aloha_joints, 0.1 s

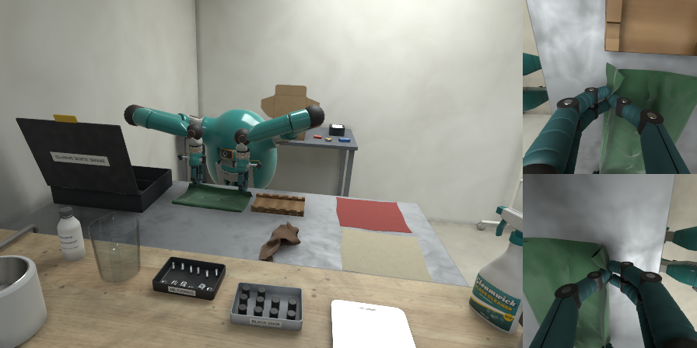R joints 128 65 -86 125 -75 80 86, 398 -105 36, 0 0 -100, -100 -1 0, 0, tips 0 -8 146, 12 4 146, -12 5 148. L joints 141 64 -103 123 -72 70 82, 414 106 34, 1 0 -100, 100 1 1, 0, tips 0 6 146, 12 -7 147, -12 -6 147. Torso joints 371. Base. Camera 1723 395 621, -92 -15 -36, -17 99 3
[2.453, 1.111, -1.789, 2.140, -1.251, 1.229, 1.429, 0.00, 0.000, 0.006, 0.146, 0.012, -0.007, 0.147, -0.012, -0.006, 0.147, 2.234, 1.133, -1.500, 2.187, -1.315, 1.399, 1.502, 0.00, 0.000, -0.008, 0.146, 0.012, 0.004, 0.146, -0.012, 0.005, 0.148, 0.371, 0.000, 0.000, 0.000]

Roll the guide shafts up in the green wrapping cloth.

[2.464, 1.118, -1.777, 2.119, -1.227, 1.253, 1.404, 0.00, 0.000, -0.002, 0.142, 0.012, 0.000, 0.145, -0.012, 0.000, 0.144, 2.249, 1.136, -1.485, 2.165, -1.288, 1.421, 1.483, 0.00, 0.000, 0.000, 0.143, 0.012, 0.000, 0.145, -0.012, -0.003, 0.145, 0.371, 0.000, 0.000, 0.000]
